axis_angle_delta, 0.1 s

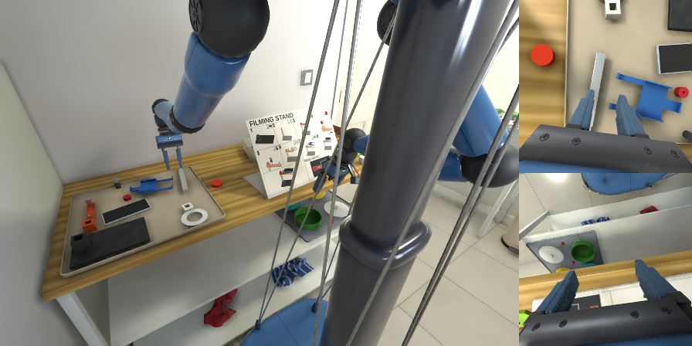R 227 -208 42, 35 0 -94, 0 100 0, 94. L 604 258 88, -37 6 -93, 15 99 1, 37. Base. Camera -307 397 538, 75 -44 -50, -51 -86 -1

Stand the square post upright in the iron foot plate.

right position: -0.1 0.0 0.0; rotation: 0.66 -0.74 0.09 0.1
left position: -1.2 -1.3 -0.8; rotation: -0.01 0.93 -0.36 2.0
base: 0.0 0.0 0.0
